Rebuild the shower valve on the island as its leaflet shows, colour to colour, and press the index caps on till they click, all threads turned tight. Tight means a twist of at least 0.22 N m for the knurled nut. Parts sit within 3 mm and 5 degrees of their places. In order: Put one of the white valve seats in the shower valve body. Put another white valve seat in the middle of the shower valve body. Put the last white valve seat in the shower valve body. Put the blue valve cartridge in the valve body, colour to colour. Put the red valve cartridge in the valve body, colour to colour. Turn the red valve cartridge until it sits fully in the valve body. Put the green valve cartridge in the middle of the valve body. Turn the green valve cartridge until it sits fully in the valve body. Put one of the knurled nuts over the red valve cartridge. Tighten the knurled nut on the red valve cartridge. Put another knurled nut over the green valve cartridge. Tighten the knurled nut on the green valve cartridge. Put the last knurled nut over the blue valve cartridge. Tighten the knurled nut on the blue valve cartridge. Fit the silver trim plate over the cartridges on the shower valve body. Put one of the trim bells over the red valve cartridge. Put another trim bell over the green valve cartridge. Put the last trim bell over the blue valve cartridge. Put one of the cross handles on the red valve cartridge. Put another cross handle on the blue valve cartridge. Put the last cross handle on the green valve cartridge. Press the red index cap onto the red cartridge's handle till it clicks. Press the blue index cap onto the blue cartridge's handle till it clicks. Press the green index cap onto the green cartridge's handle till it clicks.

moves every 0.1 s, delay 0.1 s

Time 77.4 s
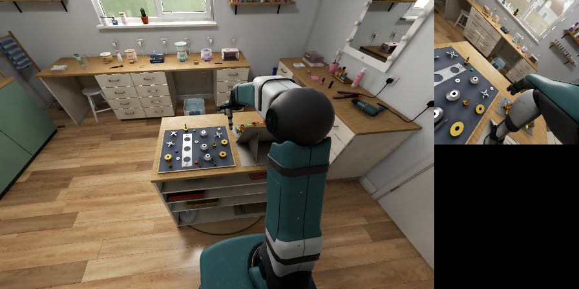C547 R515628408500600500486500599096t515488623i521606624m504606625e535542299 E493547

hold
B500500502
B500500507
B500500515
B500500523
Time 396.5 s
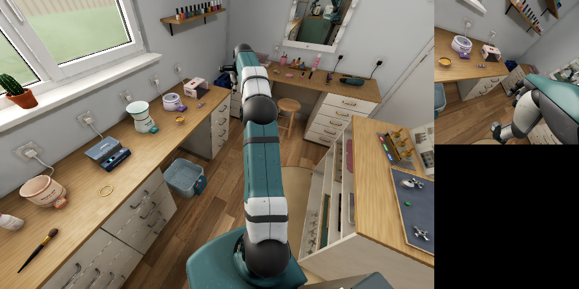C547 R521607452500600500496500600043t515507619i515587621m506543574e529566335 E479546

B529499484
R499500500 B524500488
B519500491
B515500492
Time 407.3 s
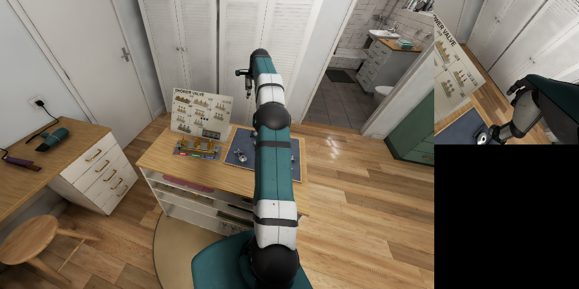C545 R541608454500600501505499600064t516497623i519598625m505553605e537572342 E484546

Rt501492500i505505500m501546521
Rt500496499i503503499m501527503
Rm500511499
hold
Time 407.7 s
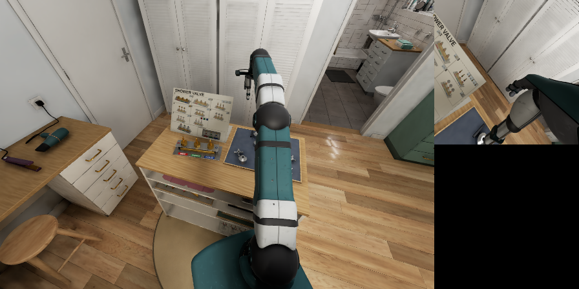C545 R541608454500600501505499600096t516489623i523605624m506602625e537572342 E484546

hold
hold
R503510503501501499500t500512501i500490501m500492500
R511521501502502499500t500517501i500484501m500487500
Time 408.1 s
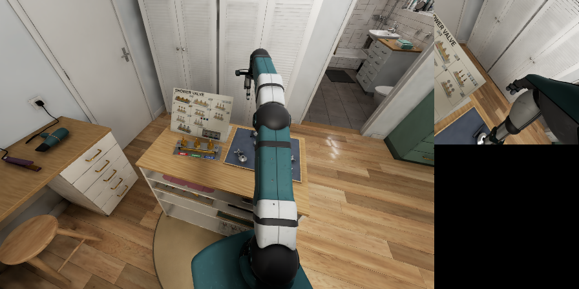C545 R543610454500600501506499600096t515491623i524603625m506604625e538570341 E484546

R516532501501503499500t500516501i500485501m500487500
R518540504500503499500t500506500i500494500m500488500
R520547506500504499500t500504500i500495500m500495500
R521550506500504499500i501500500m500499500
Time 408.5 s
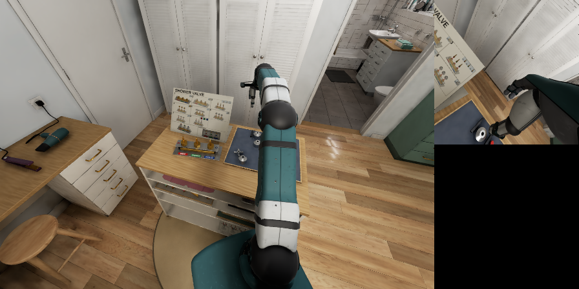C545 R553629453501600502511498599068t515506624i523588625m506589625e541570340 E484546

R522550505500504499500t500508500i500497500m500499500
R522550505500504499500t500501500i500499500m501500500
R521547505500504499500t500505500i500496500m500496500
R518544505500504499500t500498500i500499500m500498500
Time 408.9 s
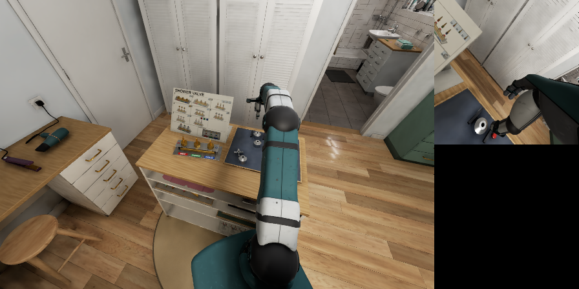C545 R564650454501600502516498599061t515510624i524585625m506587625e546577344 E484546

R514536505500503499500
R509527504500502499500i500501500
R503515504
Rt500499500
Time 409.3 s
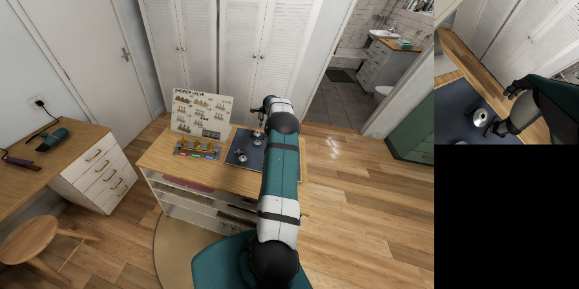C545 R569659454501600502518497598063t515508624i524586625m506587625e549582346 E484546

hold
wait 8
R494502506
R493503507
R492503507
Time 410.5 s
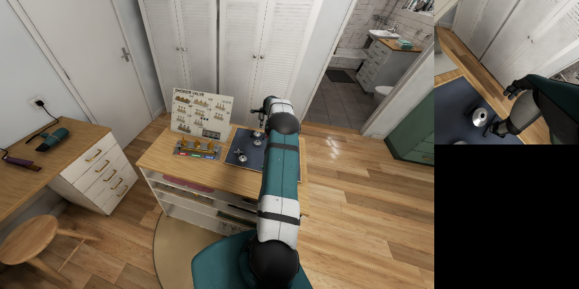C545 R569659455501600502518497598064t515508624i524586625m506587625e549583347 E484546

R492502507
hold
R495502505
hold
